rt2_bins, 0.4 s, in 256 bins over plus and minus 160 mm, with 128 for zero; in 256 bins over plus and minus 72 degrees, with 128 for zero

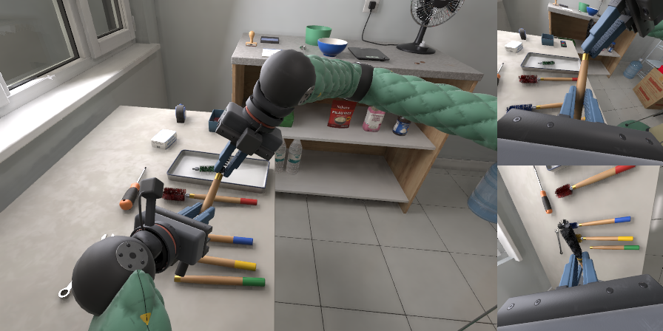R 801 -109 251, 48 9 -87, -86 -16 -49, 11. L 821 -34 199, -18 -91 -37, -98 19 0, 16. Camera 680 308 577, 14 -79 -59, -98 -20 4

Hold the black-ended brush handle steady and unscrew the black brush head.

0 125 126 125 107 79 171 255 128 128 128 128 128 128 255
